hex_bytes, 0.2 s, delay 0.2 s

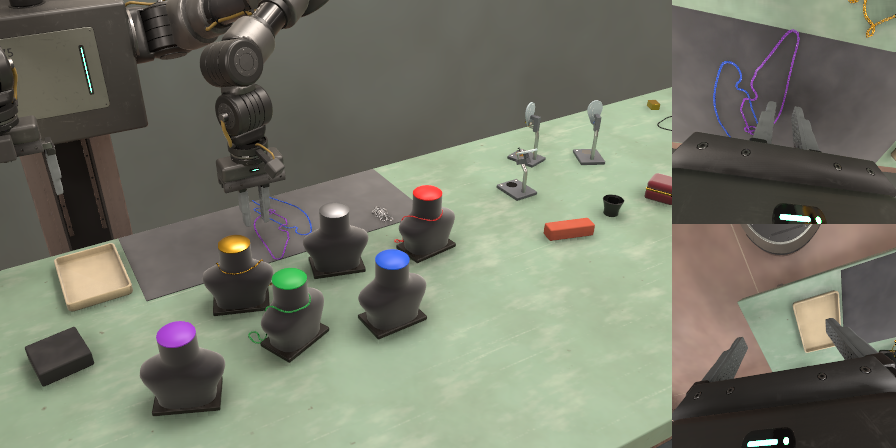R -537 530 974, 0 100 0, 92 0 40, 110. L -168 642 1067, 0 100 0, -91 0 -40, 23. Camera 684, -2 53 85, 100 3 0

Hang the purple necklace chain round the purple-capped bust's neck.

8008008008008008000008197F8873800800800C95
